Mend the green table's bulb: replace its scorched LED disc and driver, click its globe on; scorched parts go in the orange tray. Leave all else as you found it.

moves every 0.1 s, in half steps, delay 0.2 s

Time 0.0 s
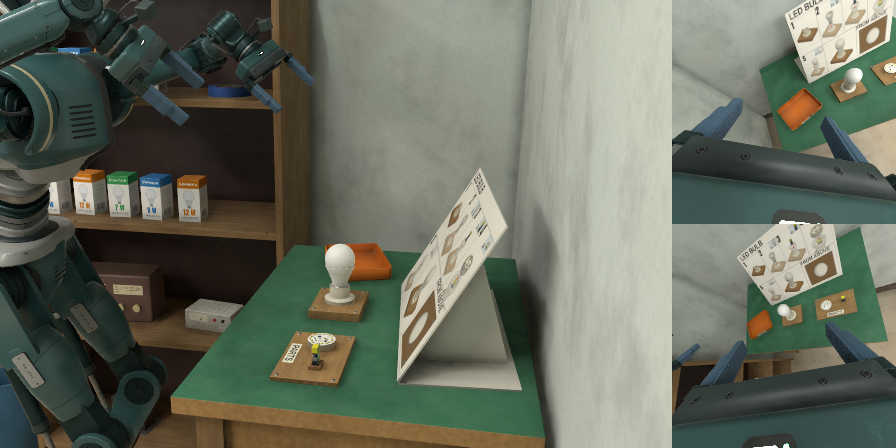C517 R442534530570567523495537407110e350527474 L478543634573566481443543430110e414523714

hold
B500499500
B500497501
B501493502
B501490503
B501486504
B502483505
B502480506
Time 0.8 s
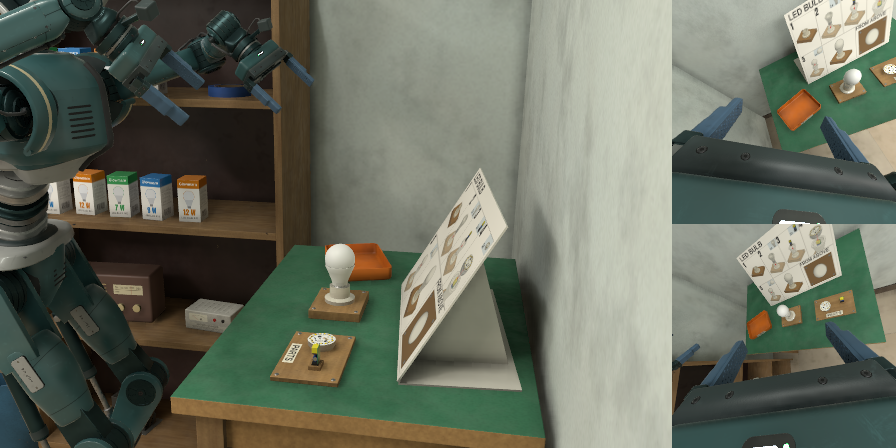C517 R443534528570567523496537407110e351527472 L478543632573566481443543430110e414523712

B502477507
B502474508
B503472508
B503469509
B504467510
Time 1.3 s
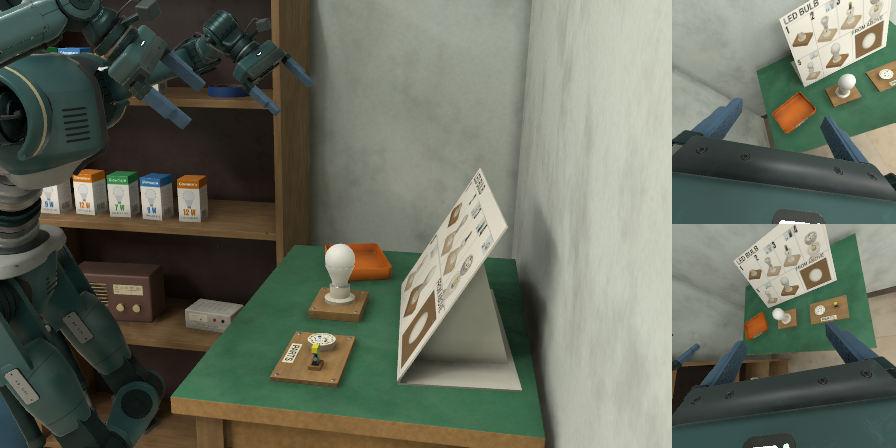C517 R445534519569567525498537407110e354527461 L478543624573566483445543428110e412523702

B504465510
B504464510
B504463511
B504462512
B504461512
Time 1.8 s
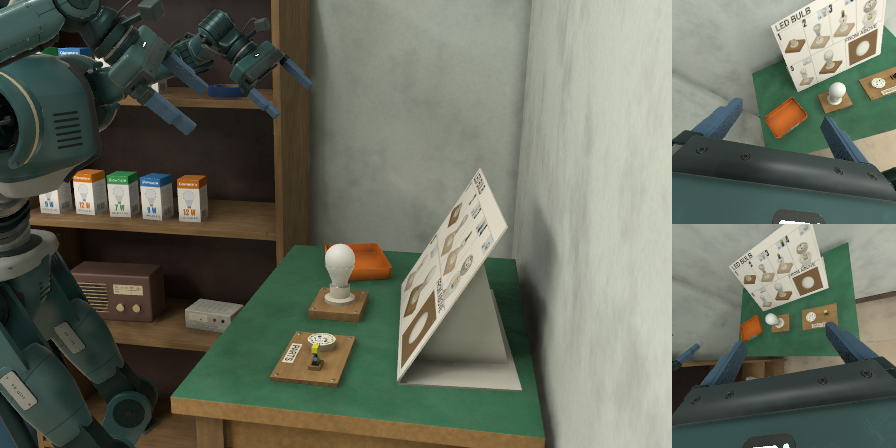C517 R449534505568567528501537407110e361527443 L478543611574566486447543426110e410523687

B504460511
B504460511
B504460512
B504461512
B504462511
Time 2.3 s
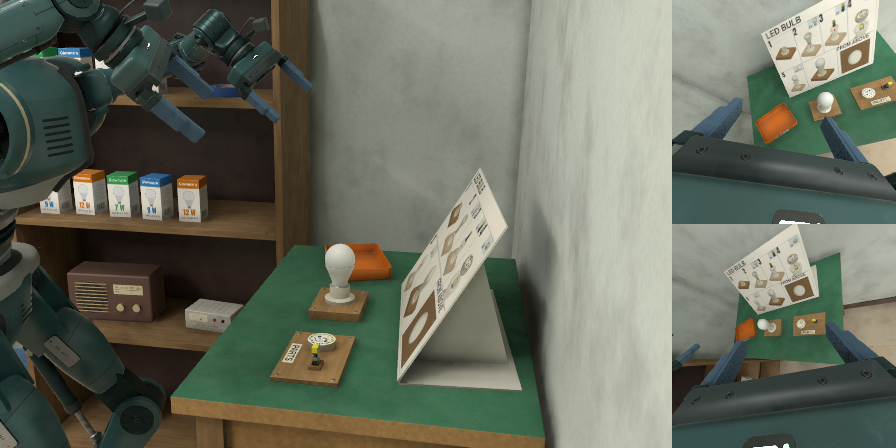C517 R455534488567567530505537407110e369527423 L479543596574566489451543424110e407523668

B504463511
B503464511
B503466510
B503468509
B503470509
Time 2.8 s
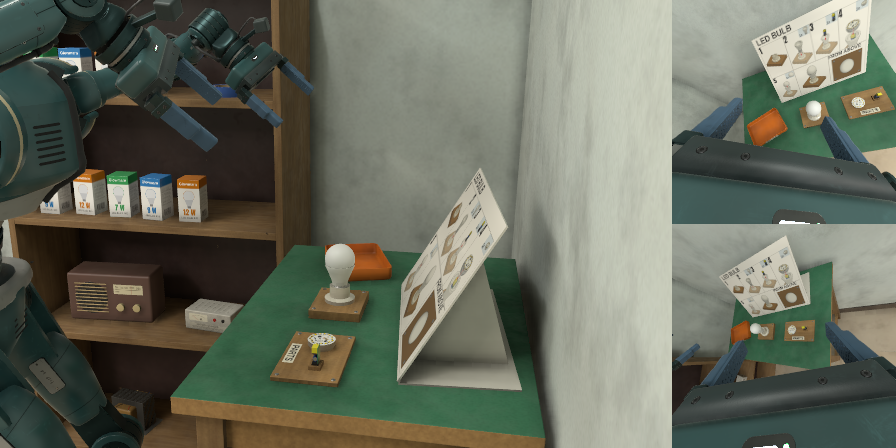C517 R461534473566567533509537407110e378527404 L481543581575566492454543422110e406523651

B503472508
B503475507
B502478507
B502481506
B502483505
